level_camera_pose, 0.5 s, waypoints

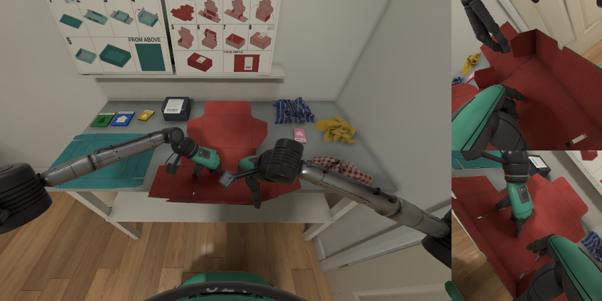R 65 447 251, 5 99 -14, -32 15 94, 96, tips 15 -12 123, 21 103 125, 4 107 125, -13 107 121, -29 105 102. L -56 549 354, 0 100 1, -100 0 4, 72, tips 15 13 122, 15 -105 124, 6 -44 75, -10 -41 66, -21 -39 59. Base. Head 0 45. Camera 1361, 0 75 66, 100 0 0
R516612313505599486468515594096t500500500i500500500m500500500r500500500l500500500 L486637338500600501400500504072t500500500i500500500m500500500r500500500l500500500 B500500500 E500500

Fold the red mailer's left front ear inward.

R515630318512595471462531587096i500503499m500499500 L485641338499600500400499504057t498494501i501514503m500500501r500501500l500501500
